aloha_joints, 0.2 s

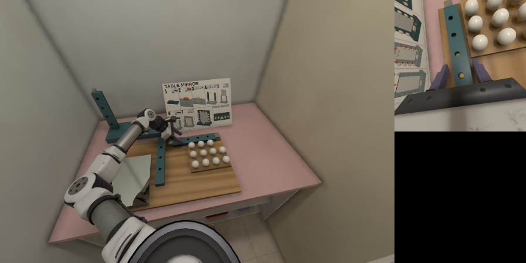R joints -52 73 86 81 71 73 67, 813 -38 68, -1 -64 -77, -100 1 0, 56. Torso joints 667. Base. Head -12 44. Camera 250 -17 662, 70 -14 -70, -20 -98 0
[-0.899, 1.272, 1.503, 1.409, 1.243, 1.279, 1.174, 0.51, 0.667, 0.000, 0.000, 0.000, -0.204, 0.776]

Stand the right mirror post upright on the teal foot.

[-0.897, 1.250, 1.517, 1.394, 1.255, 1.265, 1.194, 0.51, 0.667, 0.000, 0.000, 0.000, -0.204, 0.776]
